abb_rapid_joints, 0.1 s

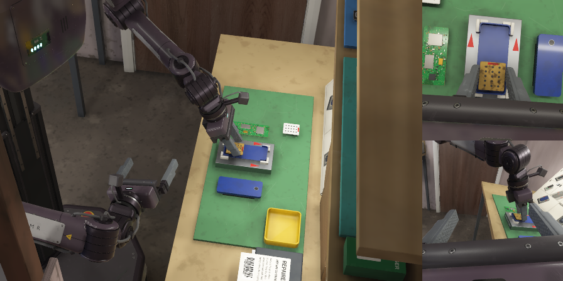R joints 26 28 -43 76 -75 34 162, 382 26 176, -28 96 -7, 90 29 32, 110. L joints -14 27 -11 110 -6 -70 -125, 455 289 59, 42 21 -88, 45 -89 0, 40. Torso joints 886. Base. Camera 1054 -736 1369, -37 56 -74, 82 58 3
T_ROB_R: MoveAbsJ [25.9,27.7,-42.6,76.1,-74.8,34.4,161.9], vmax, fine, tool0;
T_ROB_R: g_MoveTo 110.0;
T_ROB_L: MoveAbsJ [-14.2,27.0,-11.0,109.9,-5.7,-69.6,-125.2], vmax, fine, tool0;
T_ROB_L: g_MoveTo 40.1;
Set_torso [885.7];
Set_base [0.0,0.0,0.0];

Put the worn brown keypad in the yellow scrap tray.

T_ROB_R: MoveAbsJ [26.0,27.6,-42.6,76.0,-74.8,34.4,161.9], vmax, fine, tool0;
T_ROB_L: MoveAbsJ [-12.3,26.5,-11.1,111.0,-6.8,-72.2,-125.3], vmax, fine, tool0;
T_ROB_L: g_MoveTo 36.0;
